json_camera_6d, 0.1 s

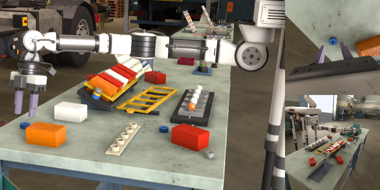R -370 53 1225, -13 99 9, 88 15 -45, 48. Base. Camera 427, 4 -97 -25
{"arm": {"position": [-0.370, 0.053, 1.225], "rotation": [0.454, -0.018, 0.891, 0.882, 0.154, -0.446], "gripper": 0.048}, "base": [0.000, 0.000, 0.000]}

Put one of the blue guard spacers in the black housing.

{"arm": {"position": [-0.370, 0.067, 1.227], "rotation": [0.454, -0.019, 0.891, 0.882, 0.153, -0.446], "gripper": 0.048}, "base": [0.000, 0.000, 0.000]}
